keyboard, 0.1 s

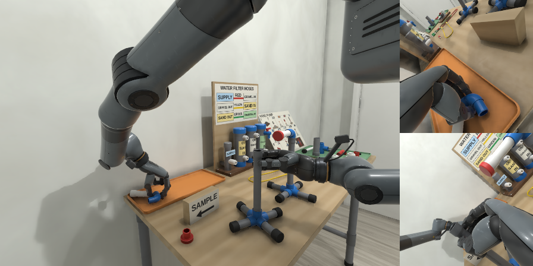R 159 166 500, -99 0 -16, -16 0 99, 14, tips 17 31 123, 25 61 124, 6 61 124, -14 61 121. L -171 330 650, -11 99 1, -89 -9 -44, 20, tips 16 -28 124, 25 -63 124, 6 -64 125, -13 -40 66. Camera 351, -1 16 99, 100 4 0

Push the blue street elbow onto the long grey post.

R> x14 L> x16 thumb 1 -5 -4 index -1 4 -2 middle 0 3 -3 ring 0 0 -1
